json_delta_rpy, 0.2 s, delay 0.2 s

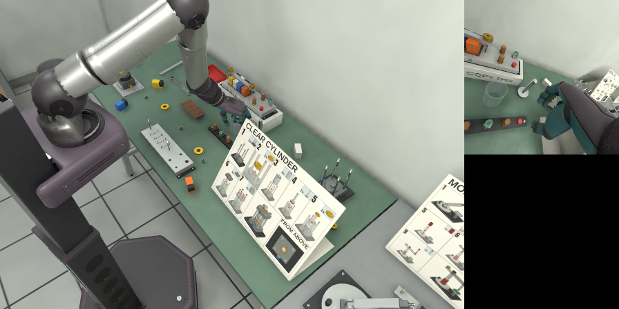R 540 -141 152, 2 -3 -100, 71 -70 4, 38, tips 15 20 124, 24 73 125, 6 73 125, -10 40 66, -21 39 60. Base. Camera -189 -688 1009, 52 40 -75, 61 -79 0

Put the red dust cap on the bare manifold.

{"arm": {"position": {"x": -0.5, "y": -0.1, "z": -30.1}}}
